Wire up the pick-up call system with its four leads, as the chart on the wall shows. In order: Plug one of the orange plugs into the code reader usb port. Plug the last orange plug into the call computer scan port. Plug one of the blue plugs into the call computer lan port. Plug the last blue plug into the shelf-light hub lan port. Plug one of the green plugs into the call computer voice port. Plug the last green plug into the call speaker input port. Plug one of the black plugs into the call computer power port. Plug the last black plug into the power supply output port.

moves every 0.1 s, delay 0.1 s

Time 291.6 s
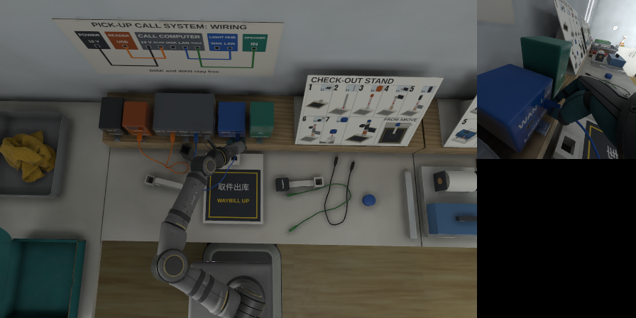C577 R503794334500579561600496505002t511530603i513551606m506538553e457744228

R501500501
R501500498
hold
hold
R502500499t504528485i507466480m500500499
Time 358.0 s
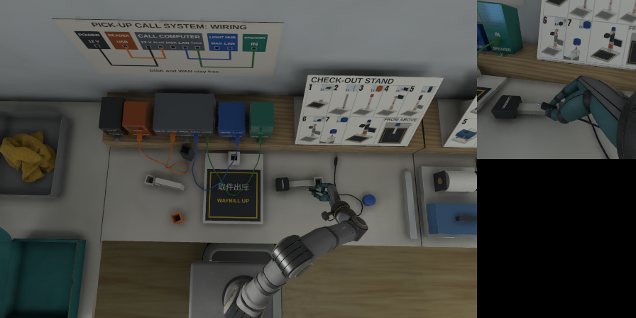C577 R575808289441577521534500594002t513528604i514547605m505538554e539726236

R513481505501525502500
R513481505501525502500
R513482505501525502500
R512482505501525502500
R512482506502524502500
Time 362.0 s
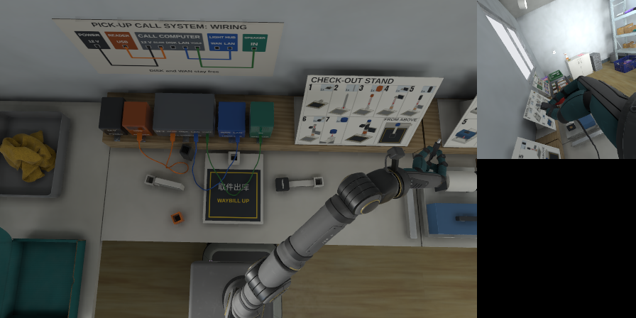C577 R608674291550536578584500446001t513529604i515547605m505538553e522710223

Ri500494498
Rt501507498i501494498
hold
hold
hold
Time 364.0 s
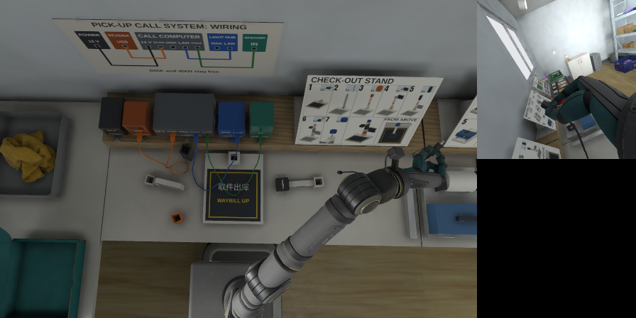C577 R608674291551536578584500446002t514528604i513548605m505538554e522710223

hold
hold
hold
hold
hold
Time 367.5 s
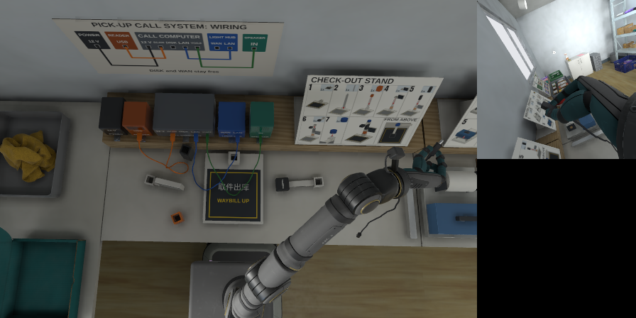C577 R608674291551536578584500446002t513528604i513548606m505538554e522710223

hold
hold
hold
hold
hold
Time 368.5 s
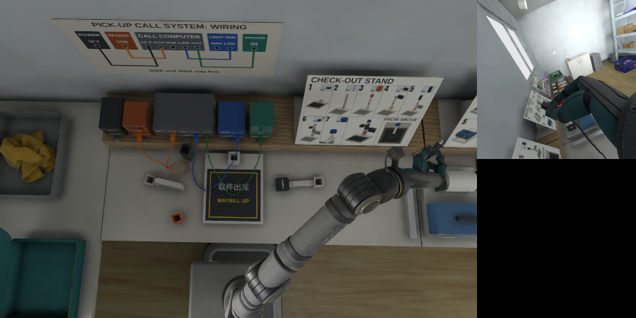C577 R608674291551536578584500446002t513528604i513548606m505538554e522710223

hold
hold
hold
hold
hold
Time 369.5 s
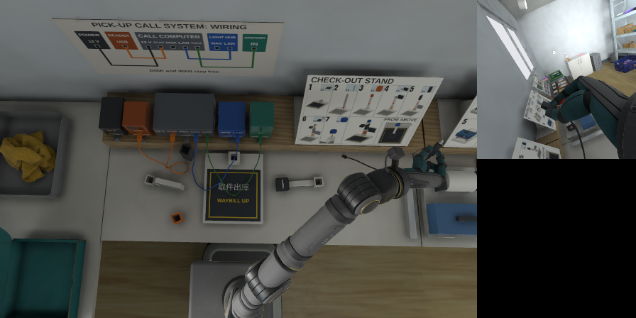C577 R608674291551536578584500446002t513528604i513548606m505538554e522710223

hold
hold
hold
Rt502507498
hold
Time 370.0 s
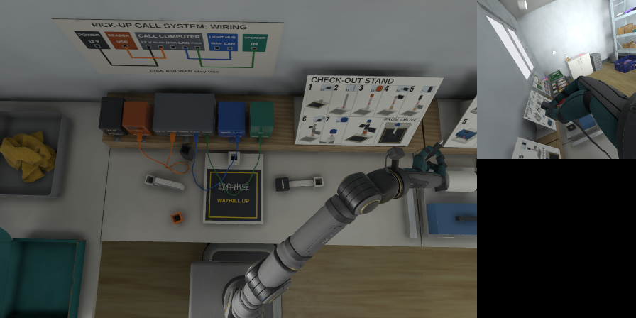C577 R608674291551536578584500446002t513528604i513548606m505538554e522710223

hold
hold
hold
hold
hold
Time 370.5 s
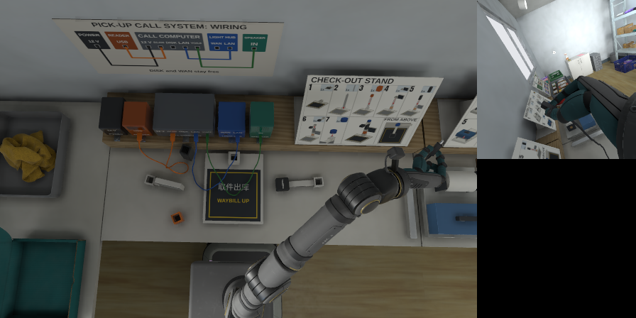C577 R608674291551536578584500446002t514528604i513548606m505538554e522710223

hold
hold
hold
hold
hold
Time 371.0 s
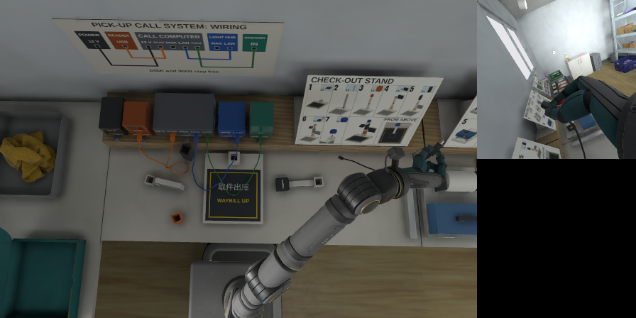C577 R608674291551536578584500446002t514528604i513548606m505538554e522710223

hold
hold
hold
hold
hold
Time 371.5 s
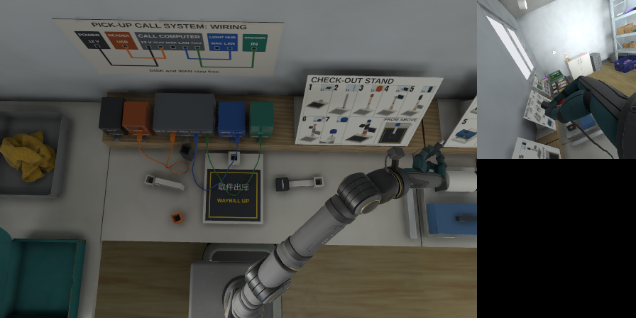C577 R608674291551536578584500446002t514528604i513548606m505538554e522710223

hold
hold
hold
hold
hold
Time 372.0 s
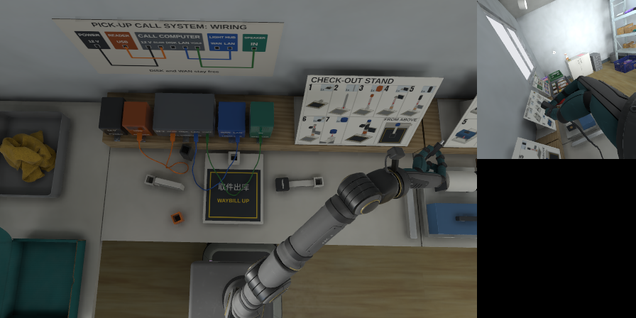C577 R608674291551536578584500446002t514528604i513548606m505538554e522710223

Rt499507498
hold
B500503500
B500512500
R499499500 B500525499
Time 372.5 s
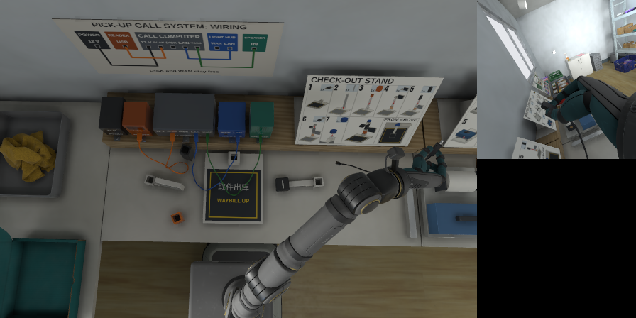C577 R608674291550536578584500446002t513528604i513548606m505538554e521710223

B500540499
B500551499
B500560499
B500564499
B500565499
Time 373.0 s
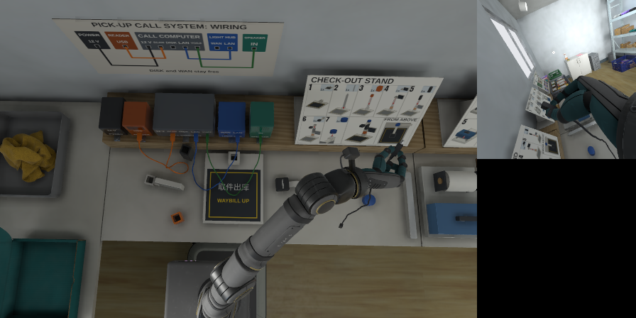C577 R584674291551536578584500446002t512528604i513548606m505538554e501710224

B501562499
B501556499
B500546499
Rt502507498 B500534499
B500519499
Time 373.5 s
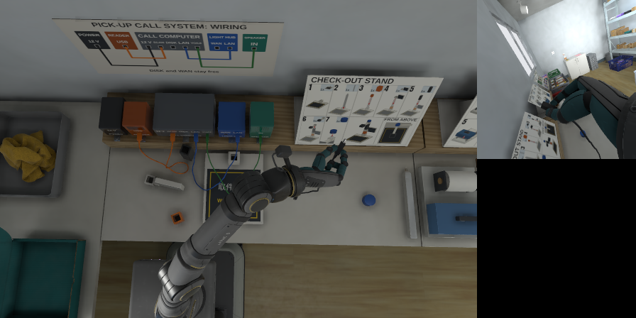C577 R555673292551536578584500445002t512528604i513548606m505538554e471710224

hold
hold
hold
hold
hold
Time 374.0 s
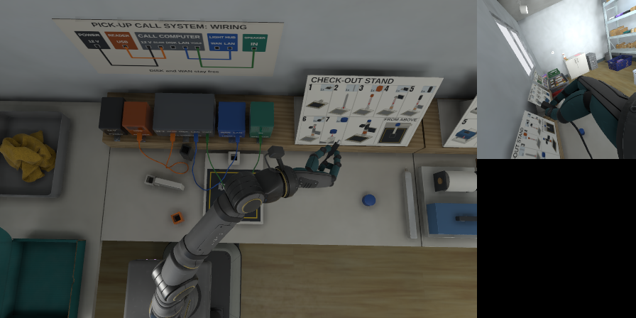C577 R554674291551536578584500445002t514528604i513548606m505538554e467710224

hold
hold
hold
hold
R497499500
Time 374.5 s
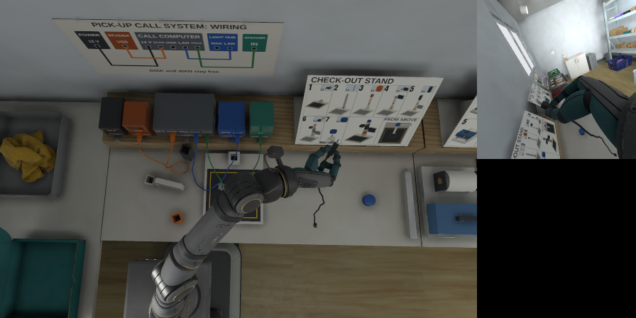C577 R553673291551536578584500445002t513528604i513548606m505538554e467710224

R494499500500499500500
R489497499501498499500
R485496499501497499500
R481495498502496499500
R477494498502496499500
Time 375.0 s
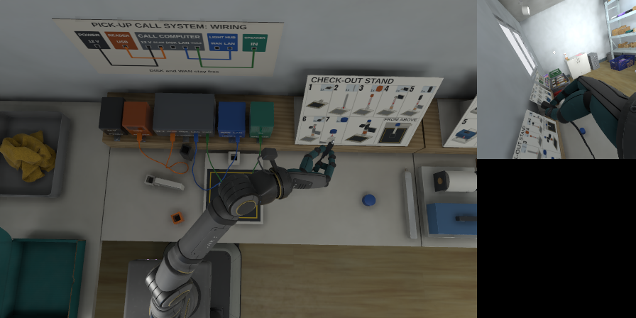C577 R550673291550535579585500447002t514528604i513548606m505538554e464708222

R472493497502495499500
R468492497502494499500t500508497i501492497
R463492496503493499500t500507498i501493498m500500499
R459491496503493499500t500508498i501491497
R454491496504492499500t500507498i501492497
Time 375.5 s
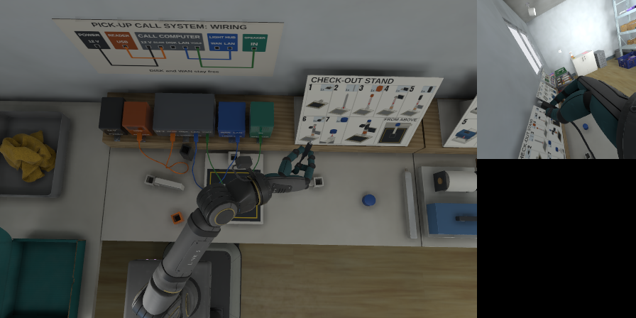C577 R537669290544531584589500454002t513528604i513548606m505538553e458704211

R450490496504491498500t501509497i502490496
R445489496504490498500t501511496i502489496
R441489496505489498500t501513495i502488495
R438489497505489498500t501514495i502487495
R437490497505489499500t502515495i503485494
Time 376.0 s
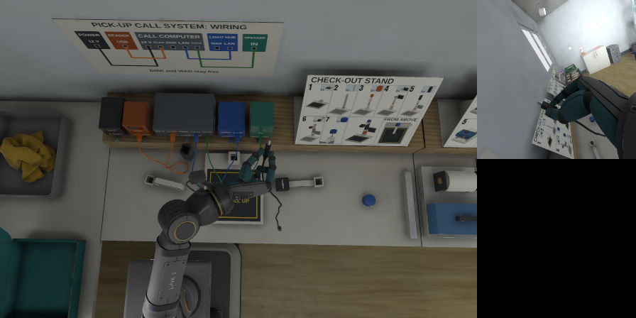C577 R516665288534525591594500465001t513529604i513547605m505538553e459703194

R437491498503489499500
R437492499502489500500
R437493500501489500500i500485493
R437494501501489500500
R436496502501489500500
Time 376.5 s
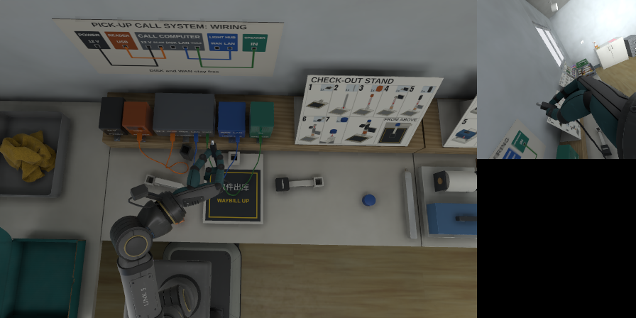C577 R489661287520520596598500480001t512529604i514547605m505538553e460703186

R436497502501489500500
R437498503500489500500t503513495i502488495
R437499504500490500500t503514495i502486495
R437501505500490500500t502510497i501491497e497498510
R437502506501489500500t501506499i501493498e496498512
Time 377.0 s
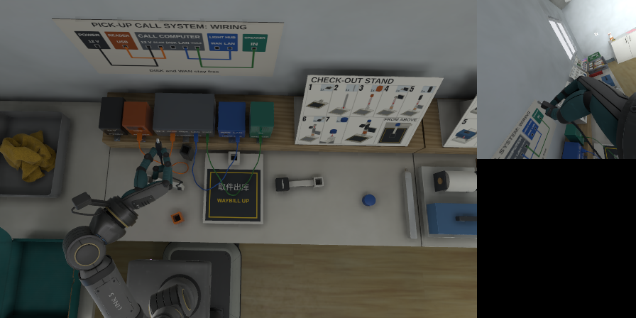C577 R463660288506519598600500494001t514529604i513547605m505538553e458703186

R437503508501489500500
R438504509501489500500t501506498
R438505510501489500500t501507498
R438506511501489501500
R439506512500488501500
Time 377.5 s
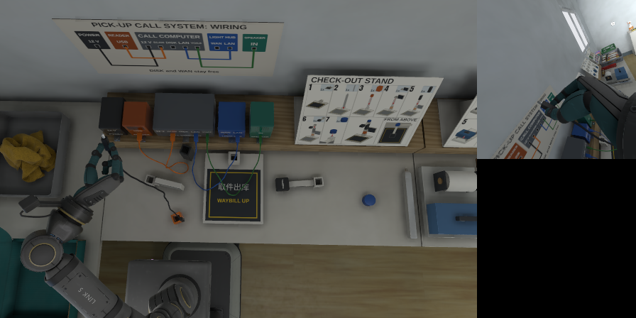C577 R436662291491518598600500509002t514528604i513548606m505538553e455703192

R439507514500488500500
R442508514500488500500m500500501
R445509514500489500500t501508497i502491497
R450509513500489500500t501510497i502490496
R455508513500490500500t501508498i501491497m500500499
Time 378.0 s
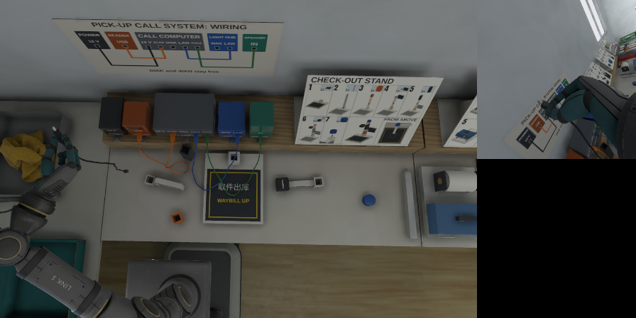C577 R412665296476518595597500525002t514529604i514548606m505538553e448703201

R460507513500491500500t501507498i501492497
R464507512500492500500i501494498
R468507511500493500500i501493497
R472506510501494500500i501493498
R477504508501495501500m500500501
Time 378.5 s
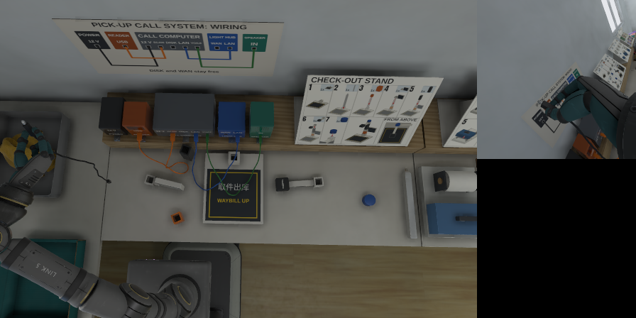C577 R395668300465518592593500536002t514528604i513548605m505538552e441705208

R481504507500496501500
R486503505500496500500t500506498
R490502504
R495501503
hold
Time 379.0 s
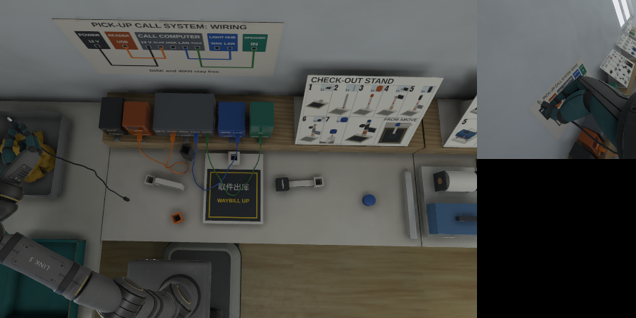C577 R388670302460518590591500541002t513528604i514548606m505538553e438706212

hold
hold
hold
hold
R502499501
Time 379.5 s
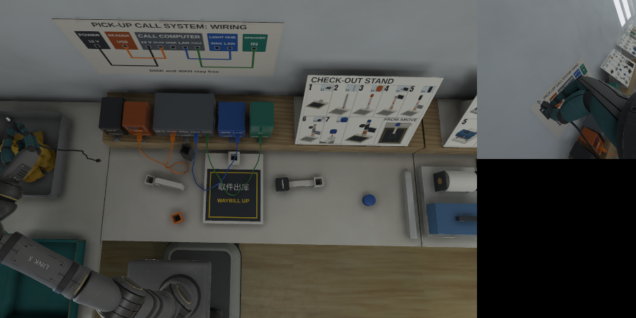C577 R387670303460518590591500541002t513528604i514547606m505538553e437706212

R503499501
hold
hold
hold
hold
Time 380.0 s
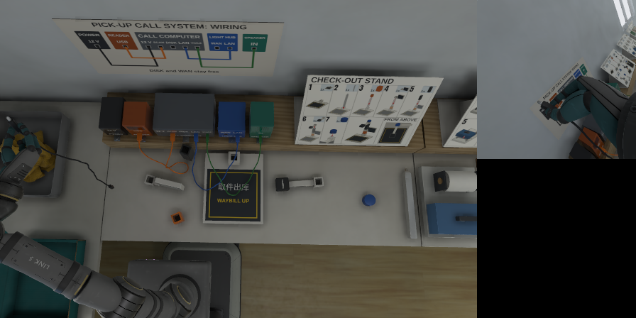C577 R388670303460517590591500541002t513528604i514547606m505538553e437706212

hold
hold
hold
hold
hold
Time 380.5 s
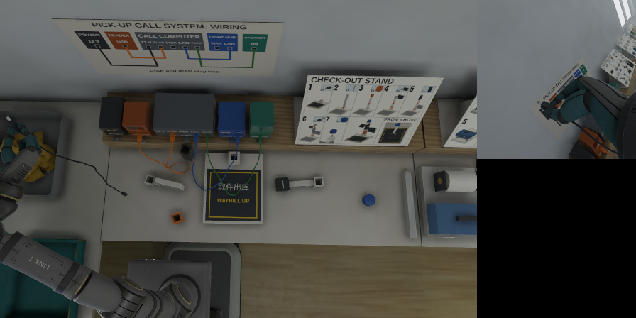C577 R388670303460517590591500541002t513528604i514547606m505538553e437706212

hold
hold
hold
hold
hold
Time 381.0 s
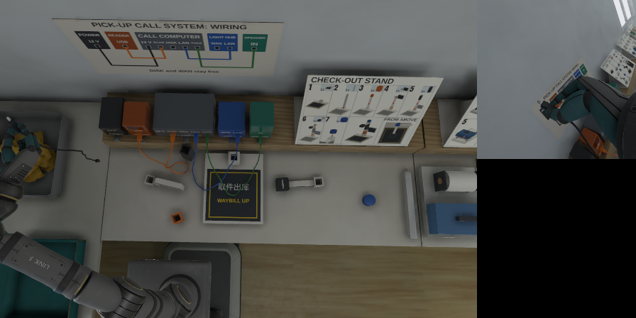C577 R388670303460517590591500541002t513528604i514547606m505538553e437706212

hold
hold
hold
hold
hold
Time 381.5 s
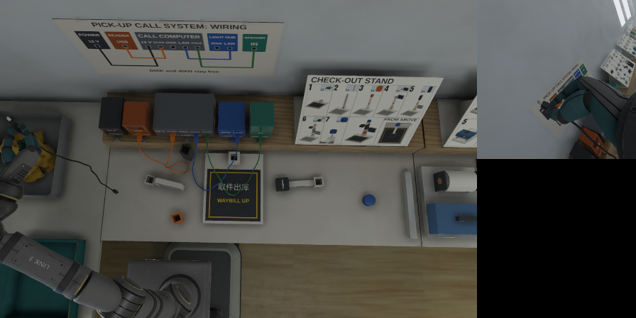C577 R388670303460517590591500541002t513528604i514547606m505538553e437706212

hold
hold
hold
hold
hold
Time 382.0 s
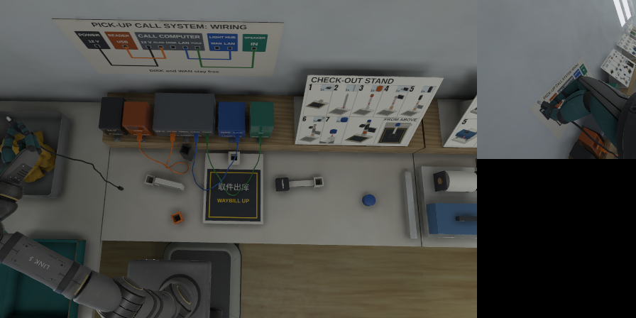C577 R388670303460517590591500541002t513528604i514547606m505538553e437706212

hold
hold
hold
hold
hold
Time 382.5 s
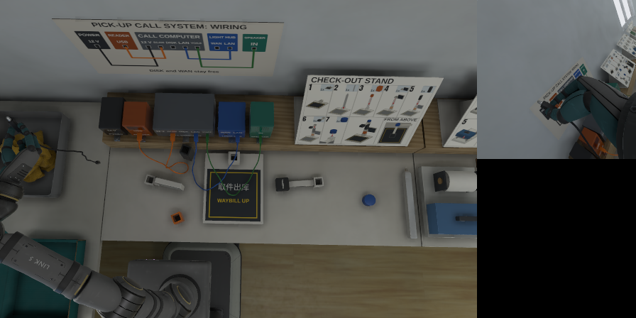C577 R388670303460517590591500541002t513528604i514547606m505538553e437706212

hold
hold
hold
hold
hold
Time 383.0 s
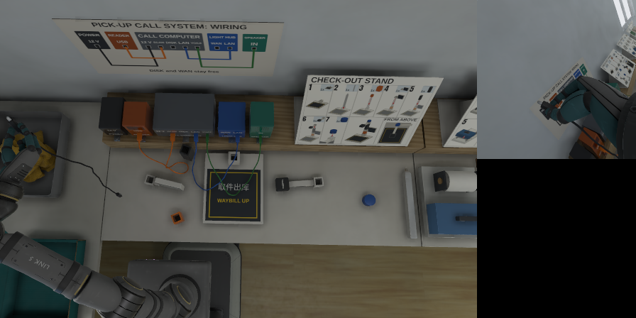C577 R388670303460517590591500541002t513528604i514547606m505538553e437706212

hold
hold
hold
hold
hold
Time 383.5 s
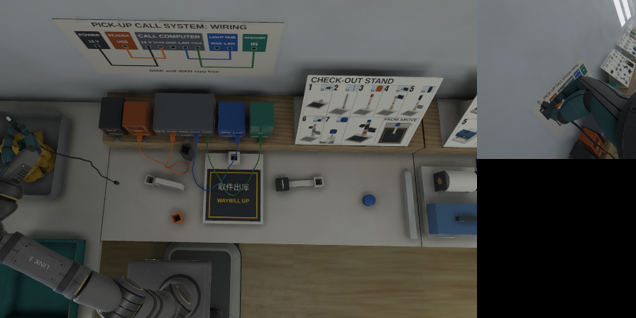C577 R388670303460517590591500541002t513528604i514547606m505538553e437706212

hold
hold
hold
hold
hold
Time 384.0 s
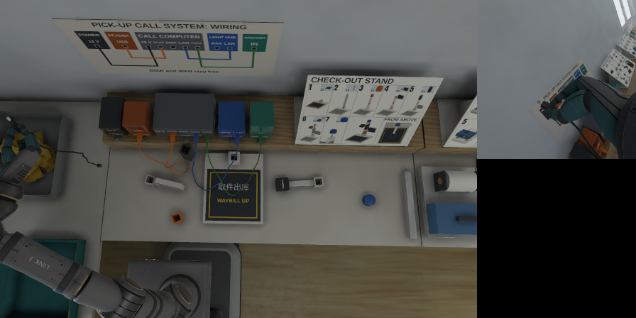C577 R388670303460517590591500541002t513528604i514547606m505538553e437706212

hold
hold
hold
hold
hold
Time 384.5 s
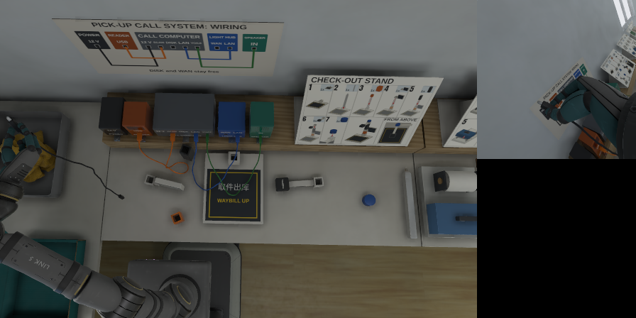C577 R388670303460517590591500541002t513528604i514547606m505538553e437706212

hold
hold
hold
hold
hold
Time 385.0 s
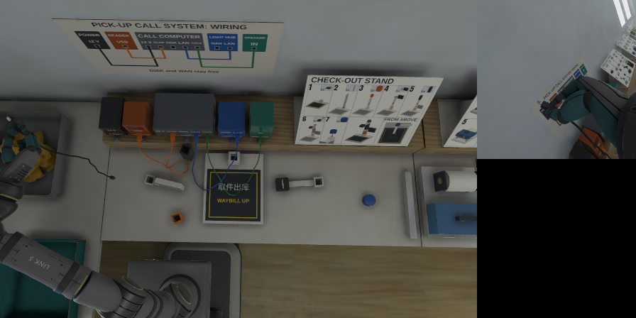C577 R388670303460517590591500541002t513528604i514547606m505538553e437706212

hold
hold
hold
hold
hold
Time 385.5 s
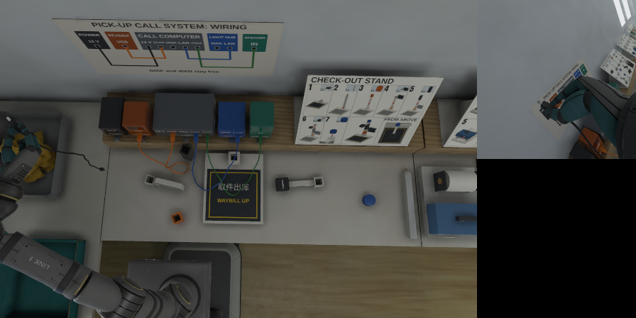C577 R388670303460517590591500541002t513528604i514547606m505538553e437706212

hold
hold
hold
hold
hold
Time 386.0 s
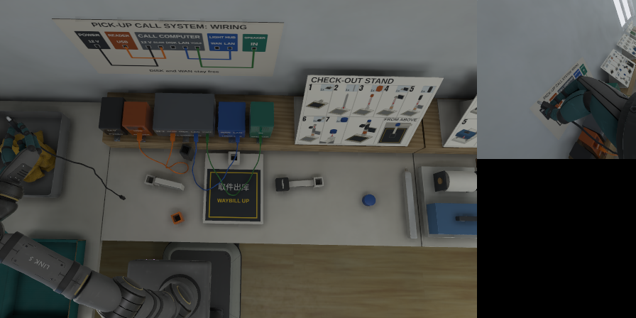C577 R388670303460517590591500541002t513528604i514547606m505538553e437706212

hold
hold
hold
hold
hold
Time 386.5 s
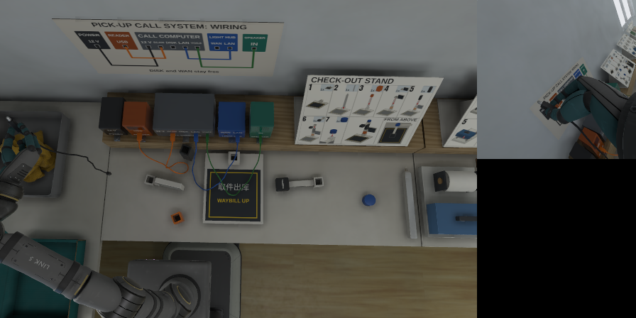C577 R388670303460517590591500541002t513528604i514547606m505538553e437706212

hold
hold
hold
hold
hold
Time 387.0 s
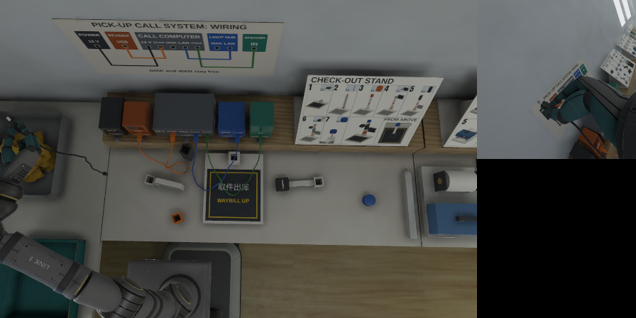C577 R388670303460517590591500541002t513528604i514547606m505538553e437706212

hold
hold
hold
hold
hold
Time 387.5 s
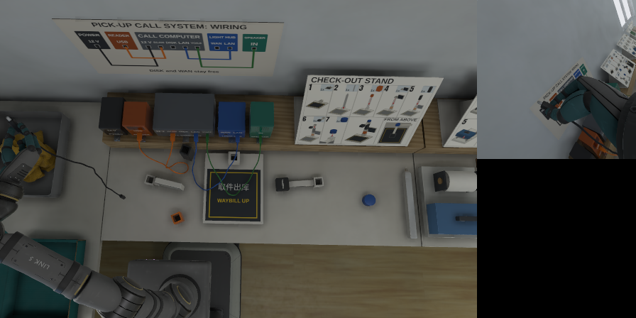C577 R388670303460517590591500541002t513528604i514547606m505538553e437706212

hold
hold
hold
hold
hold
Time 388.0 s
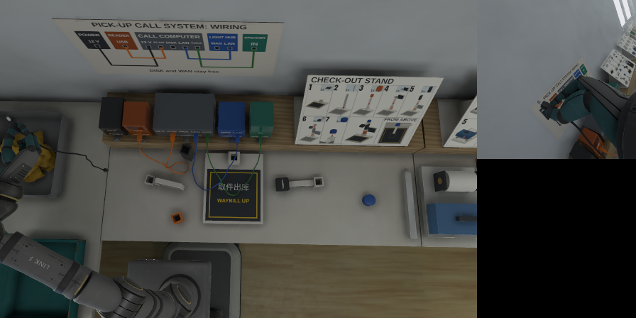C577 R388670303460517590591500541002t513528604i514547606m505538553e437706212

hold
hold
hold
hold
hold
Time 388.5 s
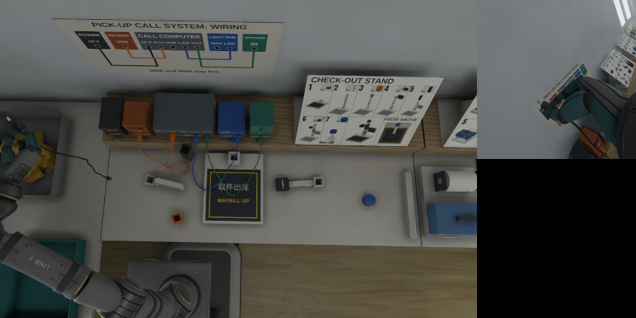C577 R388670303460517590591500541002t513528604i514547606m505538553e437706212

hold
Ri501492497
hold
R502505501
R502513501499500500500
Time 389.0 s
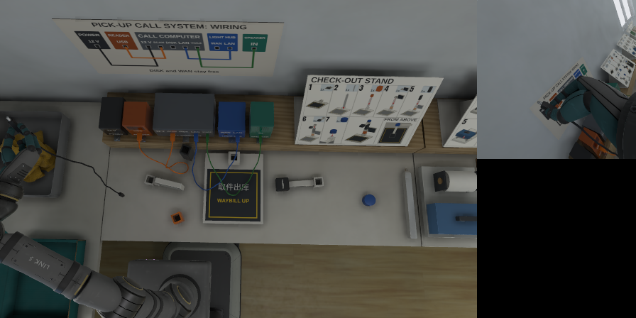C577 R388670303460517590591500541002t513528604i513547605m505538553e437706212

R502523501497500499500
R501530501495500498500
R501535501494500498500t501508498
R501536501494500498500t501509497i502491496
R502533500494500498500t501511497i502489496
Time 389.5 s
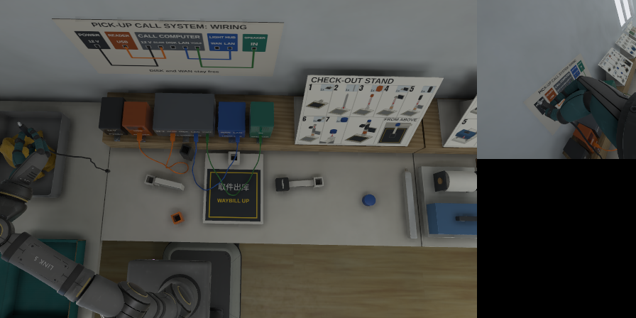C577 R388680303460522589591500541002t513528604i513547605m505538553e441705209

R501529500495500498500t501513496i502488495m500500499
R501523500496500498500t501514495i502486494
R501517501497500499500t501512496i502487495
R501512501498500499500t501507498i501492497
R502508501t501506499i501493498
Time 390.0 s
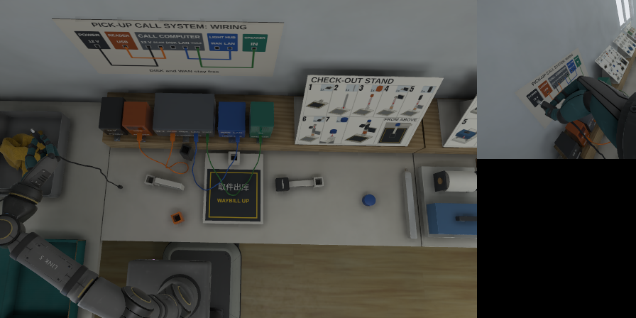C577 R388691303461528588591500541001t513528604i514547605m505538553e443704207

R501507501m500500501
R501506501499500500500t501507498
R501506501
R501506500
R502506500
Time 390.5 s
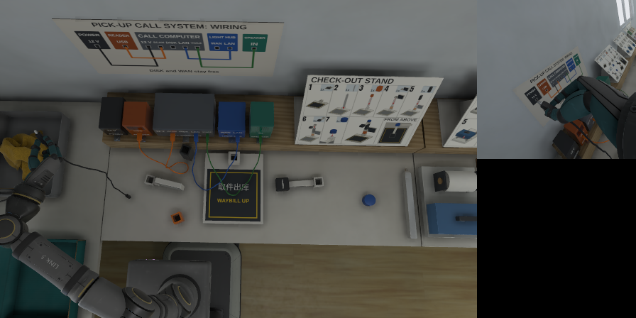C577 R388694303461529587591500541002t513528604i513547606m505538553e443704206

R502506500
R502506501
R501507501
R501507501
R501508501
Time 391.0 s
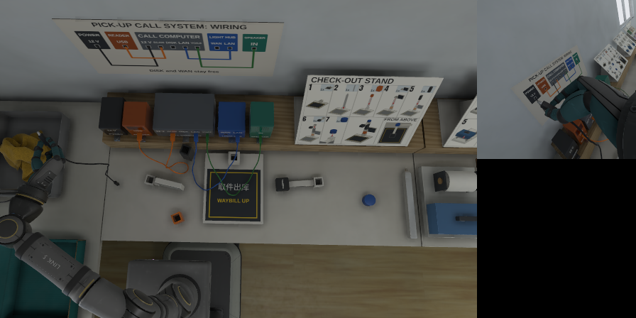C577 R388696303461529587591500541002t513528604i513547606m505538553e444704205

R501506501
hold
hold
hold
hold
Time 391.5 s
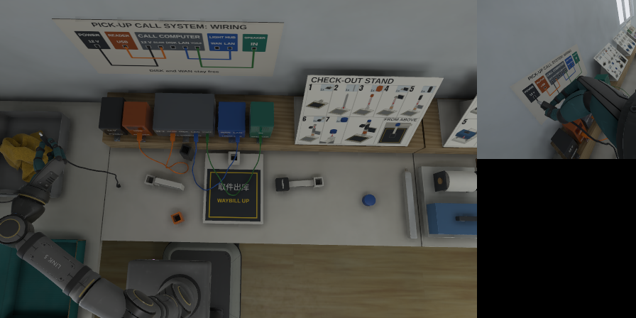C577 R388698303461529587591500541002t513528604i513547606m505538553e444704205

hold
hold
hold
hold
hold
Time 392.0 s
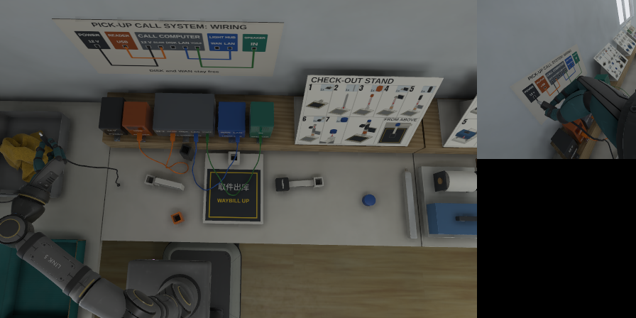C577 R388698303461529587591500541002t513528604i513547606m505538553e444704205

hold
hold
hold
hold
hold
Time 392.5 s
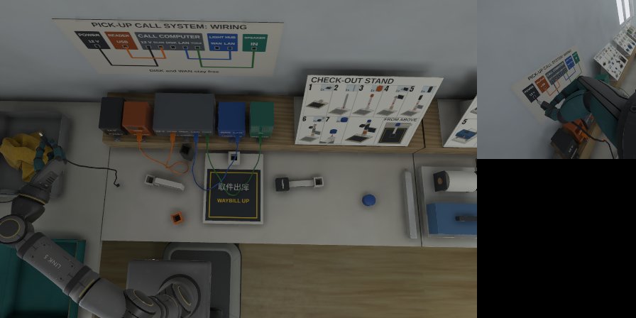C577 R388698303461529587591500541002t513528604i513547606m505538553e444704205

hold
hold
hold
hold
R490504495498502499500
